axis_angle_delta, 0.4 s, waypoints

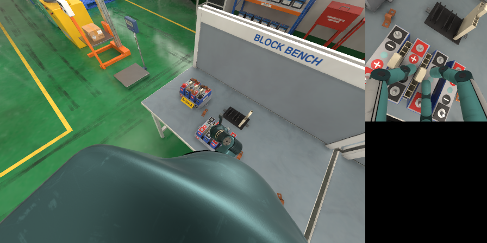R 472 15 134, 55 -3 -84, -14 -99 -5, 26, tips 0 -30 152, 15 8 148, -14 8 148. Base. Camera 85 36 822, 41 27 -87, 55 -84 0

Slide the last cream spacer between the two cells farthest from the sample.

position: 5.8 -2.9 3.2; rotation: -0.53 -0.85 0.03 0.1; gripper: 4.5; thumb: 0.0 -0.2 0.1; index: 1.1 0.6 0.3; middle: -1.1 0.6 0.3
base: 0.0 0.0 0.0
